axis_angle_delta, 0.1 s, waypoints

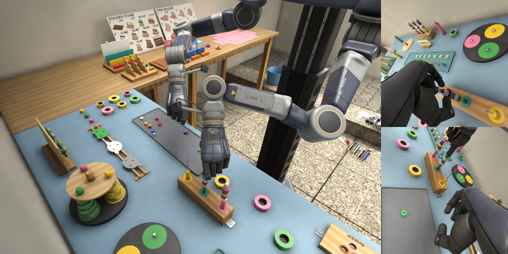R 472 -163 943, 2 2 -100, 63 78 3, 11, tips 17 28 106, 18 65 108, 7 43 74, -10 40 66, -21 39 60. L 583 73 942, 2 1 -100, -66 -75 -2, 10, tips 18 -29 107, 18 -65 108, 7 -43 74, -10 -40 66, -21 -39 59. Base. Camera 907 356 1444, -53 -58 -62, -74 67 0

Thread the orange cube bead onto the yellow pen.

right position: 0.0 0.0 0.0; gripper: 1.1; thumb: 0.0 0.0 0.0; middle: 0.0 0.0 0.0; ring: 0.0 -0.1 -0.1; little: 0.0 0.0 0.0
left position: -0.2 -0.2 0.1; rotation: 0.01 0.01 1.00 34.7; gripper: 1.1; thumb: 0.0 0.0 0.0; middle: 0.0 0.0 0.0; ring: 0.0 -0.1 0.0; little: 0.0 0.0 0.0
base: 0.0 0.0 0.0
